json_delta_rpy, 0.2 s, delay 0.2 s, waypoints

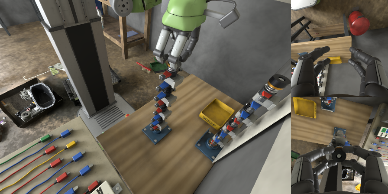R 548 8 1091, 0 0 -100, 20 -98 0, 17, tips 18 -18 130, 18 15 130, -18 11 127, -18 -13 130. L 294 439 939, 44 -10 -89, 21 98 -1, 50, tips 19 33 147, 18 -33 147, -18 -33 147, -18 33 147. Base. Camera 708 -250 1285, -46 48 -75, 68 74 5

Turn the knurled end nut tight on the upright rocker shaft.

{"right": {"position": {"x": 0.6, "y": -1.2, "z": 1.5}, "rotation": {"roll": -0.1, "pitch": 0.0, "yaw": 5.8}, "grip": 0.18, "thumb": {"thumb_x": 0.0, "thumb_y": -3.4, "thumb_z": 0.3}, "index": {"index_x": 0.0, "index_y": 1.4, "index_z": 0.0}, "middle": {"middle_x": 0.0, "middle_y": 3.4, "middle_z": 0.2}, "ring": {"ring_x": 0.0, "ring_y": -3.4, "ring_z": 0.3}}, "left": {"position": {"x": -0.6, "y": -0.8, "z": 0.7}, "rotation": {"roll": 0.1, "pitch": -0.1, "yaw": 0.0}, "grip": 0.39, "thumb": {"thumb_x": 0.0, "thumb_y": 0.2, "thumb_z": 0.0}, "index": {"index_x": 0.0, "index_y": 0.3, "index_z": 0.1}, "middle": {"middle_x": 0.0, "middle_y": -0.2, "middle_z": 0.2}, "ring": {"ring_x": 0.0, "ring_y": 0.2, "ring_z": 0.0}}, "base": {"forward": 0.6, "left": 0.4, "turn_left": 0.0}}
